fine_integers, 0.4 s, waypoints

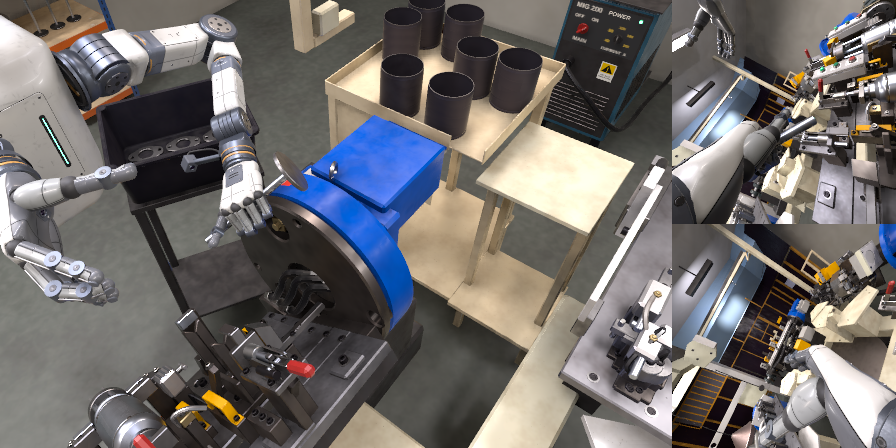R 517 -57 1529, 80 59 9, 60 -78 -18, 96, tips 15 -12 123, 21 106 124, 4 106 125, -13 107 122, -28 104 102. L 409 177 1192, 62 -13 -78, -45 75 -48, 0, tips 63 -98 79, 22 -41 58, 5 -44 64, -12 -42 58, -28 -42 55. Camera 893 -164 1887, -44 50 -75, 77 63 -3
51684,-5693,152936,-17525,-4096,-17997,9600,1492,-1202,12307,2112,10563,12425,394,10631,12533,-1256,10666,12163,-2815,10435,10224,40945,17710,119236,-8311,23777,-4595,0,6266,-9766,7866,2243,-4118,5763,490,-4399,6403,-1218,-4200,5831,-2844,-4220,5481

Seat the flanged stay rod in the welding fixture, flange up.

51639,-5721,152973,-17512,-4104,-18002,9600,1492,-1200,12307,2112,10562,12425,393,10631,12533,-1256,10666,12164,-2815,10434,10224,38093,13573,113422,-5398,25642,-2277,0,6448,-9566,8015,2245,-4278,5695,493,-4601,6057,-1279,-4395,5600,-2860,-4258,5420
